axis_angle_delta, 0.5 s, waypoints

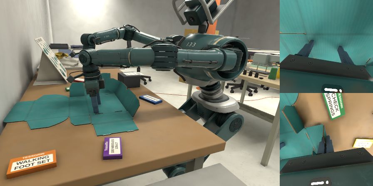R 569 -181 68, 0 1 -100, 4 -100 -1, 3. L 559 80 16, -12 2 -99, -19 -98 0, 80. Base. Camera 619 817 319, -31 -90 -31, -95 31 4

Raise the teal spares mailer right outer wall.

right position: 0.1 0.1 1.0; rotation: -1.00 -0.08 -0.01 1.7; gripper: 0.0
left position: 0.0 0.0 -1.7; rotation: -0.60 0.67 -0.44 1.2; gripper: 8.0
base: 0.0 0.0 0.0
